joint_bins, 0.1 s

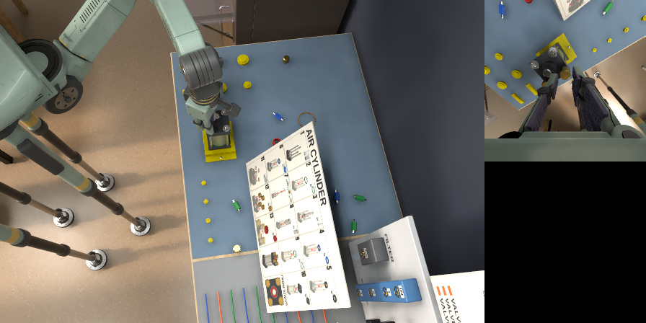R joints -7 115 70 109 59 99 -41, 460 -339 1026, 0 0 -100, -93 -37 0, 25. Torso joints 617. Base. Camera 224 -694 1938, 24 23 -95, 74 -68 2

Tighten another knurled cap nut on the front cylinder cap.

129 128 128 128 128 128 81 52 128 128 128 128
